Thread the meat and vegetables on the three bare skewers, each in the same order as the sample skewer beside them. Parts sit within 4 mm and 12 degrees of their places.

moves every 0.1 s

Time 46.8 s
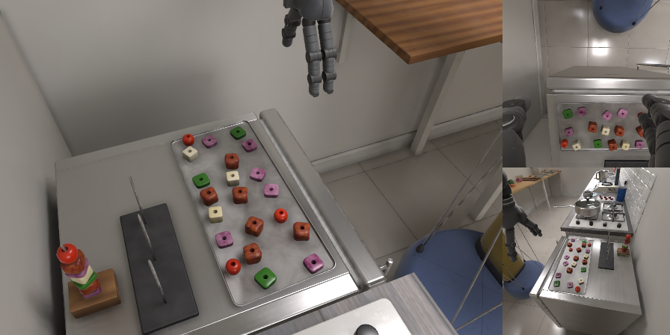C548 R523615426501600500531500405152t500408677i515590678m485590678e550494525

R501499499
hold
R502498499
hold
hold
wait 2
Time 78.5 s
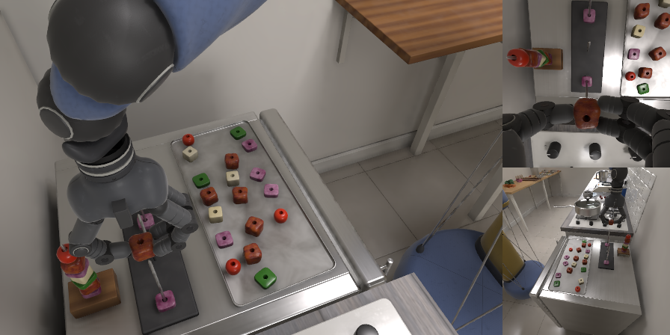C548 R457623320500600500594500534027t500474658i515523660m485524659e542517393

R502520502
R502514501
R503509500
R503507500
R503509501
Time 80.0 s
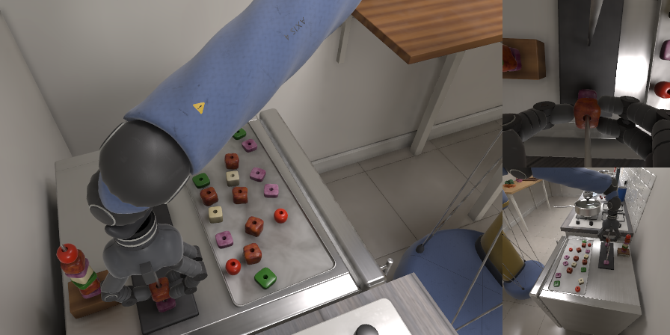C548 R457658320500600500594500534026t500475658i515523660m485524659e542541389

hold
Rt500502500m500497499
Rt500501500i500499500m500499500
Rt500499500i500501500m500501500
Rt500498500i500502500m500502500
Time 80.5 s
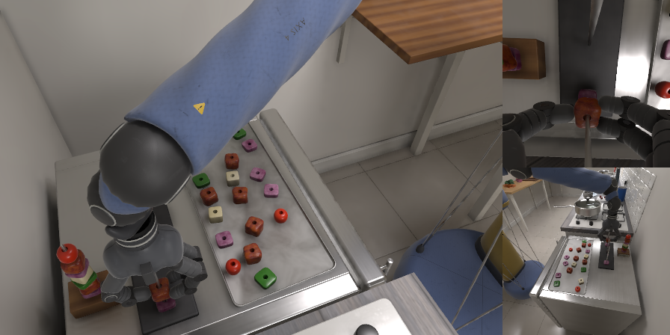C548 R457658320500600500594500534028t500474658i515525660m485524660e542541389

Rt500496500i500503500m500504500
Rt500495500i500504500m500505500
Rt500495500i500507500m500506500
Rt500496500
Ri500503500
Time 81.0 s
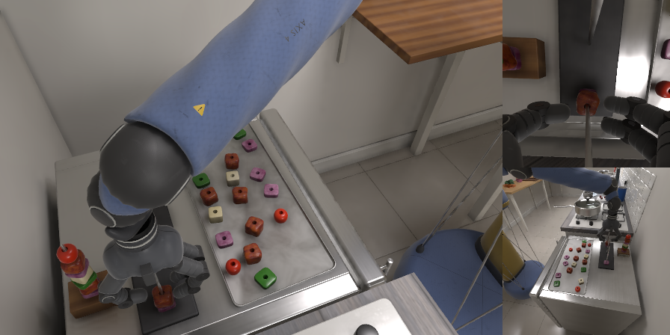C548 R457658320500600500594500534041t500468658i515532660m485531660e542541389

hold
hold
Rm500500501
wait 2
R503498501
R506491498
R511484494
R521485490
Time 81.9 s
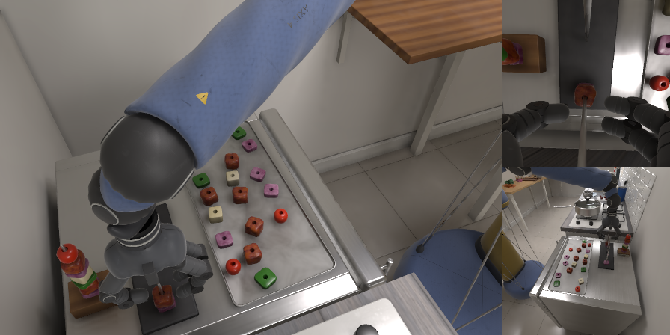C548 R460654318500600500594500534042t500467658i515532660m485531660e541537390

R532492489
R541497499500497500500e487491528
R545499511500493499500e481495541
R546500519500488499500e482496544
R547503523500484499500e485494542
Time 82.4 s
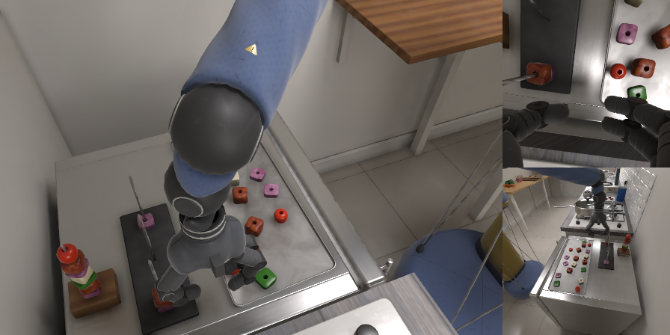C548 R483653321499600500589501546042t500467658i515532660m485531660e532529410

R547507525500482499500e488494538
R544507524500482499500e491495532
R536506520500487499500e494498523
R526505514501493498500e497499514
R515503509501496499500e499501505
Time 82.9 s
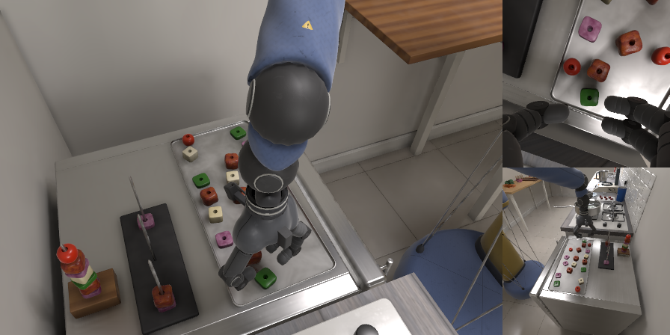C548 R502657332499600500575501566042t500467658i515532660m485531660e528524428

R506501503
R502499500500500499500
hold
Rt500502501i500498500m500498500
R500507500t500502500i500499499m500499499
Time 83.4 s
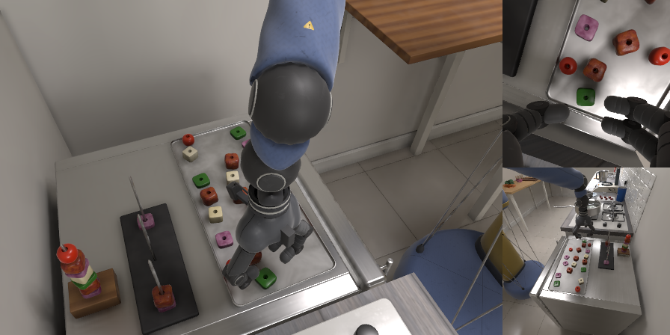C548 R502657332500600500575500566040t500468659i515531660m485530660e528525429

R500519499i500499500m500499500
R501525499i500499500m500499500
R502522499t500502499i500498499m500498499
R502516499t500500501i500499500m500499500
R502510499t500501500
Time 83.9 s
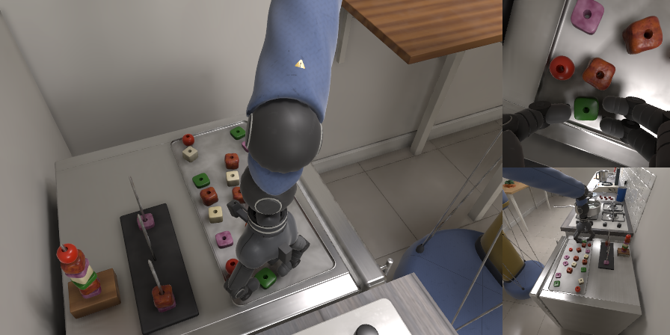C548 R502669332500600500575500566037t500469658i515530660m485529660e527532427

R501504499t500502500i500498500m500498500
Rt500499500i500500501m500500501
Rt500501500i500499500m500498500
R502499500t500499500m500499500
Rt500501500i500498500m500498500
Rt500505500i500495500m500495500
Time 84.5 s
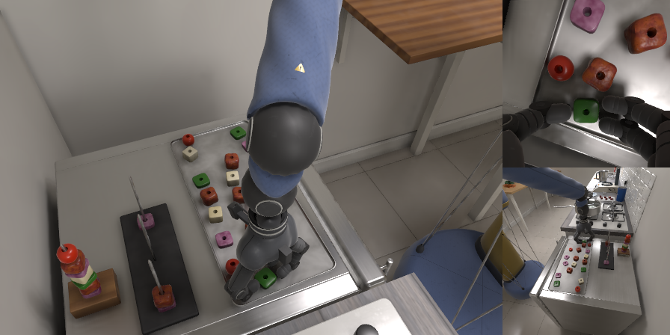C548 R502670332500600500575500566035t500470658i515529660m485527660e527533427

Rm500495500
Ri500495500m500495500
Rt500503500i500495500m500495500
Rt500497500i500495500m500500499
Rt500499500i500499500m500499500
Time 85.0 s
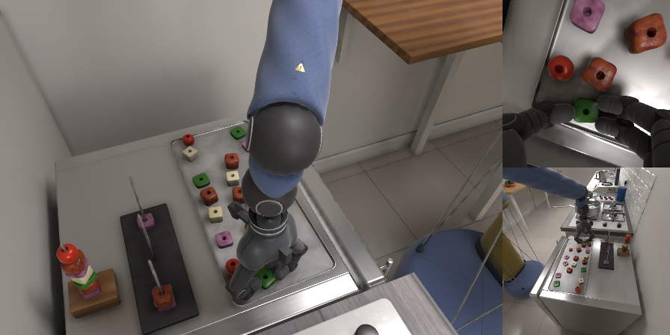C548 R502670332500600500575500566026t500474659i515523660m485522661e527533427

Rt500501499i500499499m500498499
Rt500504499m500497499
Rt500503499
Rt500504499i500498499m500497499
Ri500497499m500496499
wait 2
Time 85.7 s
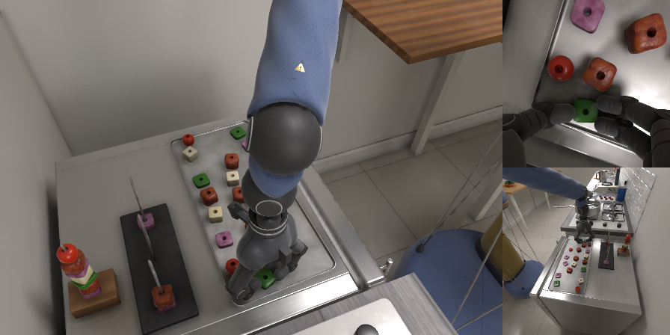C548 R502670332500600500575500566025t500474658i515522660m485522660e527533427

R500489499
R499476499
R492464497500502500500t500504498i500497499
R482457494500504500500
R473457491500506500500
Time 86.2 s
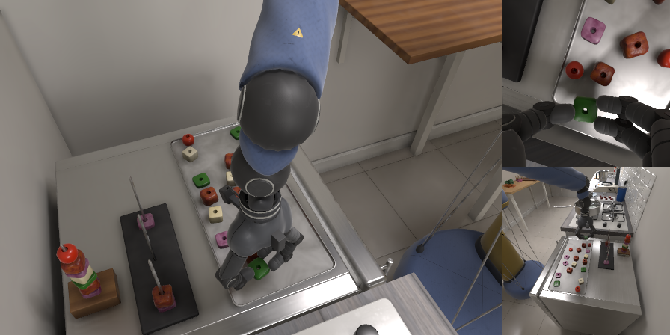C548 R498656331500600499577501564024t500474659i515522660m485521660e528526427

R467460489501508500500e507483480
R464463488501510500500
R462463487500511500500
R463465488500510500500
R462463488500510501500
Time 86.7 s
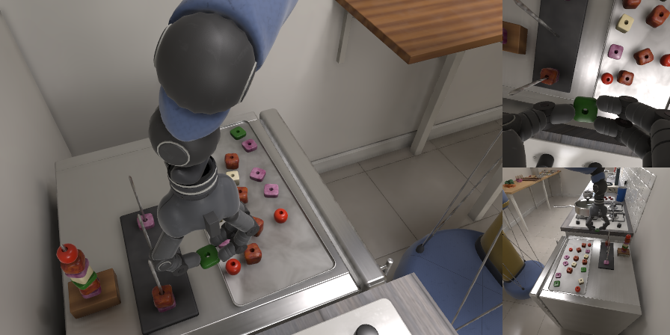C548 R477636325501600499587499549024t500474658i515522660m485521660e532518415

R464465488500510501500
R465467489501509501500e521502449
R472474491501506501500e523502449
R481479492500503501500e520505458
R490487496e513510472
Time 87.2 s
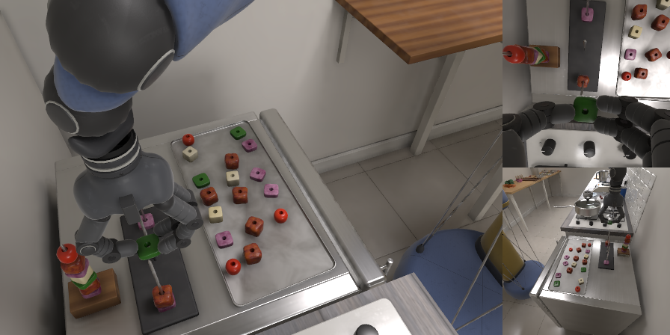C548 R459620320501600499593499537024t500474658i515522660m485521660e541516394

hold
hold
R502500501501500501500
hold
hold
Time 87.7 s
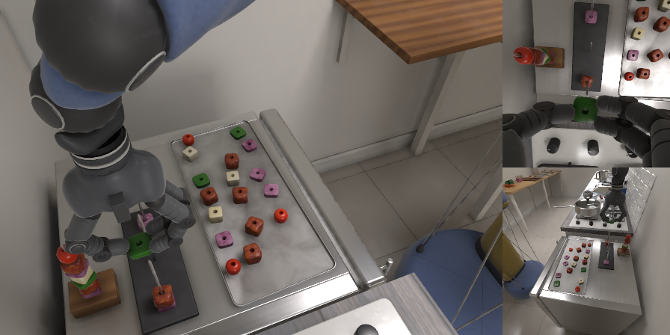C548 R457619319500600500593500537024t500474658i515522660m485521660e542517391

hold
hold
R503499502
R504499503
hold
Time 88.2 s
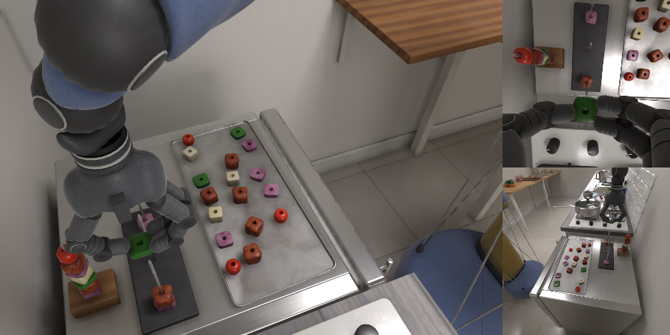C548 R458619320500600500593500537024t500474658i515522660m485521660e542516392

hold
R504501500
R504511502
R503522504
R502524503
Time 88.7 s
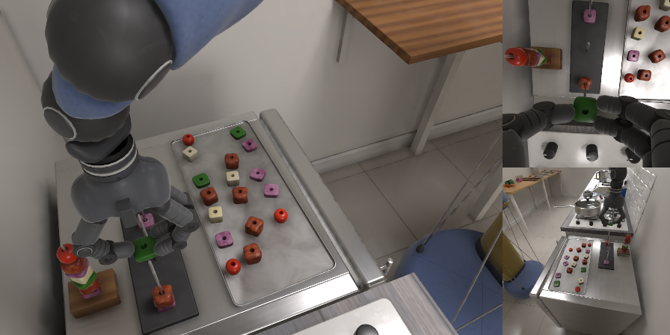C548 R458624321500600500593500537024t500474658i515522660m485521660e541519394

R503519501
R503512499
R503509500
R503508500
R503510501
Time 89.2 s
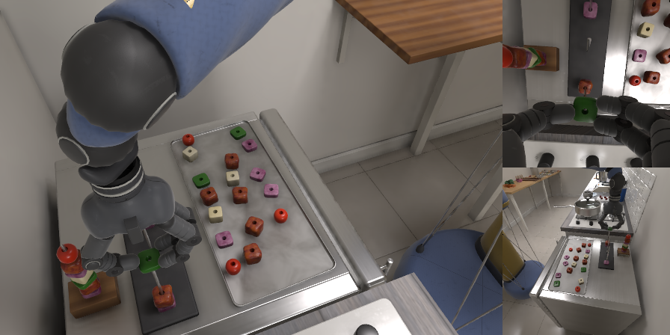C548 R458632321500600500593500537024t500474658i515521660m485521660e540523394

R503516501
R503521500
R503530500
R503537500
R502536500
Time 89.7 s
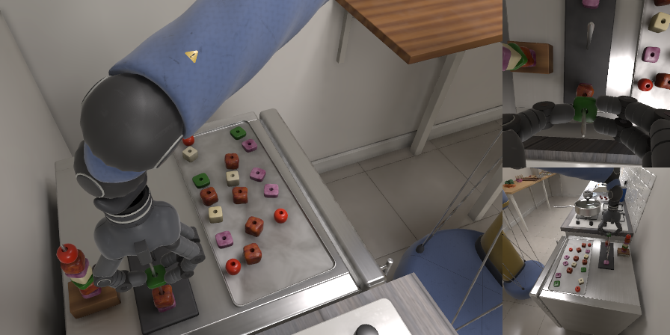C548 R458647321501600500593499537024t500474659i515521660m485520660e540533392

R502531501
R503522501
R503513500
R503505500
hold
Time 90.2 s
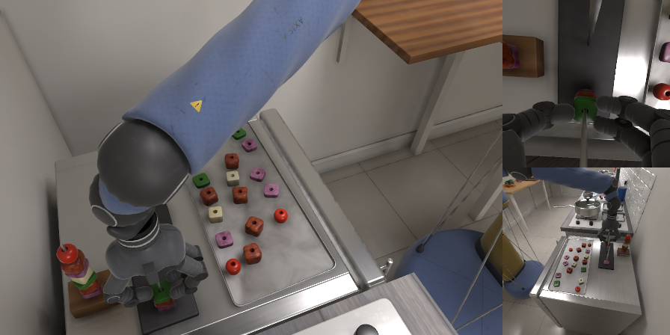C548 R458658320500600500593500537024t500474658i515521660m485521660e541541390

hold
R503500501t500502499i500499499m500498499
Rt500500501i500499500m500499500
Rt500498500i500502500m500502500
R503497502t500497500i500503500m500503500
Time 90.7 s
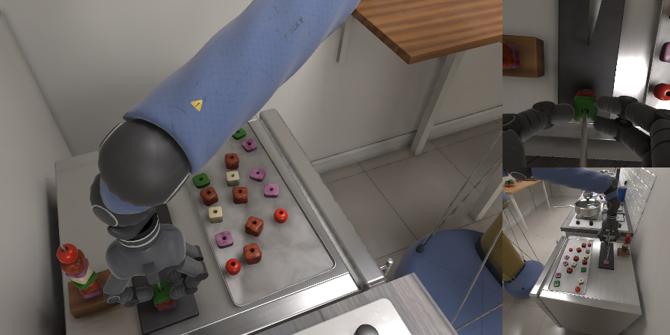C548 R458658320500600500593500537025t500474659i515522660m485521660e541541390

R503489505t500495500i500505500m500505500
R503481510t500494500i500508500m500509500
R507483522t500496500
R514490531500501500500
R526496532500505500500
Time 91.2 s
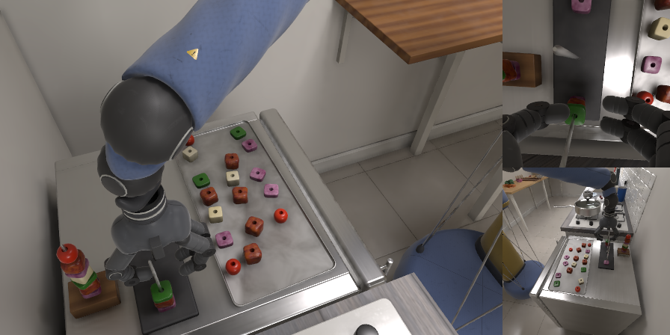C548 R461652329499600500593501536040t500467658i515530660m485530660e534531407

R538498526500509499500
R542501524500518499500t500501500
R540503525500526499500
R537505528500530499500e491509543
R534506531500531499500e493511541
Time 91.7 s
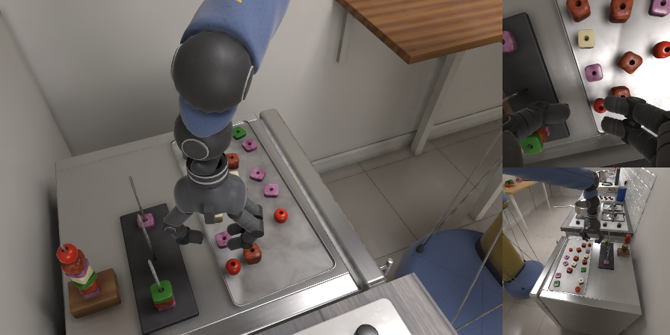C548 R481653344498600500600502498040t500468658i515531660m485531660e526529437

R533507532500531498500e495508538
R532508532500531498500e497501534
R526507527500522499500e498502529
R520505520500511499500e499505521
R512503511501505499500
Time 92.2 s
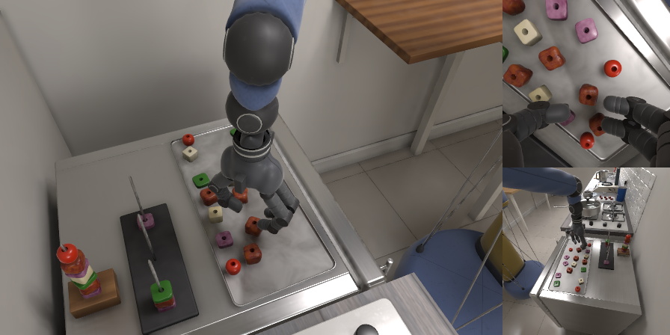C548 R496657359499600499589501455040t500468658i515531660m485531660e524530457

hold
hold
hold
hold
hold
R501498499
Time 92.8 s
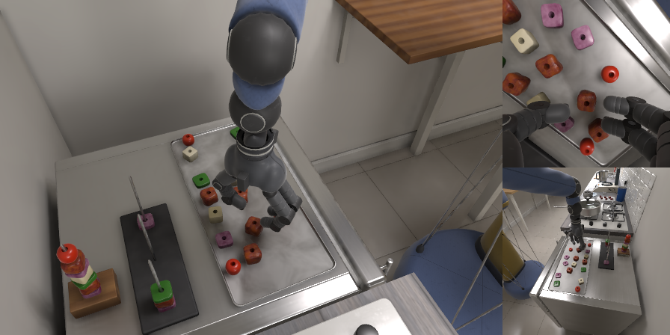C548 R497657360500600500588500453040t500468658i515531660m485531660e524530457

R500498498
R500498498
hold
hold
R502510499
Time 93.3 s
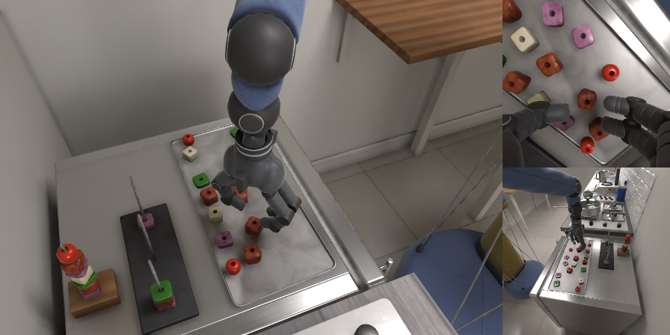C548 R497657360500600500588500453040t500468658i515531660m485531660e524530457

R502521499
R501523499
R501518499
R501513500
R501508500
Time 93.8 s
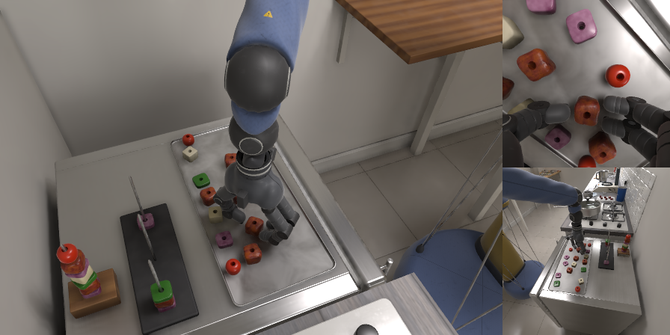C548 R497668360500600500589500453040t500468658i515531660m485531660e524537455

hold
hold
hold
Rt500505500i500495500m500495500
hold
Ri500495500m500495500
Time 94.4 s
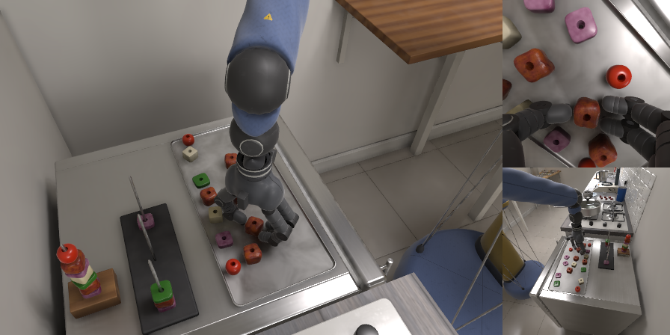C548 R497669360500600500589500453033t500471658i515528660m485528660e524538455

Rt500503500i500495500m500495500
Ri500495500m500495500
Rt500502500i500495500m500495500
Rt500499499i500500499m500499499
Rt500501499i500499499m500499499
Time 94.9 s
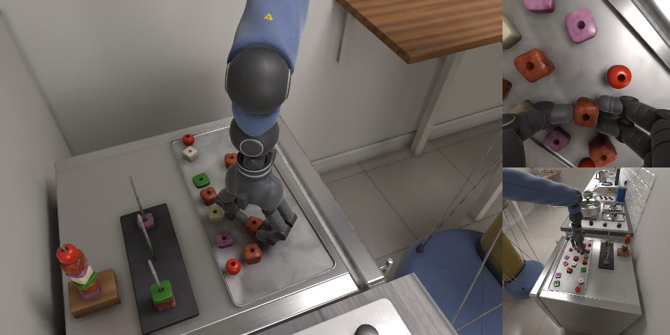C548 R497669360500600500589500453028t500473658i515523660m485523661e524538455

Rt500502498i500499498m500498498
Ri500498499
Rt500504499i500497499m500497499
hold
hold
R500487499m500496499
